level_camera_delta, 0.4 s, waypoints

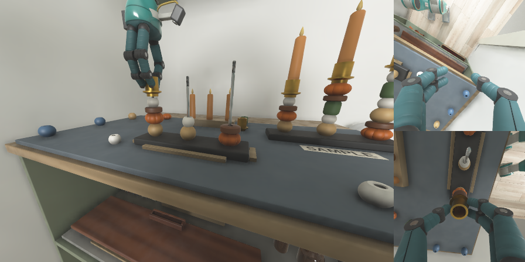R -103 -29 317, 1 100 1, -16 2 -99, 27, tips 0 -23 144, 12 22 145, -12 19 146. L -361 -58 195, 0 100 0, -99 0 -16, 42, tips 0 30 146, 12 -29 146, -12 -29 147. Base. Head -4 16. Camera 130, 0 27 96, 100 0 0

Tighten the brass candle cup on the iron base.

R499500499500399500499t500501500i500500501m500501500 L500500500500500500501t500500500i500500500m500500500 B500500500
